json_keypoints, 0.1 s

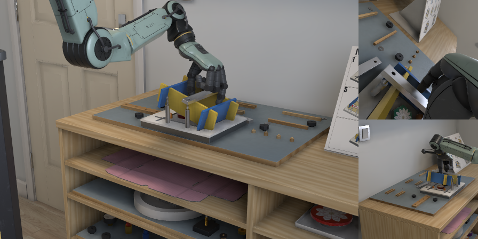R 571 -21 108, -9 -3 -100, 24 -97 1, 45, tips 19 11 148, 20 99 150, 8 52 89, -13 48 80. Base. Camera -442 -1012 495, 64 70 -31, 74 -68 0
{"arm": {"points": [581.5, -17.3, 227.3, 563.4, 10.9, 107.6, 578.9, -52.3, 108.0], "thumb": [18.9, 11.3, 147.7], "index": [20.0, 98.6, 150.1], "middle": [8.0, 52.3, 89.4], "ring": [-13.3, 48.5, 79.9]}, "base": [0.0, 0.0, 0.000]}

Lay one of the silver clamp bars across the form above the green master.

{"arm": {"points": [610.2, -33.8, 247.4, 587.9, -6.2, 126.8, 619.2, -74.1, 128.7], "thumb": [19.5, 11.4, 148.3], "index": [18.7, 117.9, 146.6], "middle": [8.0, 52.9, 89.0], "ring": [-13.3, 48.5, 80.0]}, "base": [0.1, 0.0, -0.001]}
